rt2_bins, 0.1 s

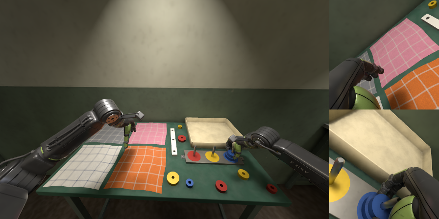R 556 -342 843, 0 0 -100, 100 1 0, 36, tips 16 20 124, 24 71 125, 6 72 125, -10 43 55, -22 42 51. L 535 189 952, 0 0 -100, -100 0 0, 96, tips 15 12 123, 21 -106 124, 4 -106 125, -13 -107 122, -28 -104 102. Base. Camera 114 3 1311, 90 4 -44, 4 -100 0

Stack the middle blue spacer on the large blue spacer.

0 128 128 128 128 128 128 149 128 125 128 128 130 128 128 131 128 128 128 128 128 128 128 128 128 128 128 128 128 0 128 128 128 128 128 128 128 128 128 128 128 128 128 128 128 128 128 128
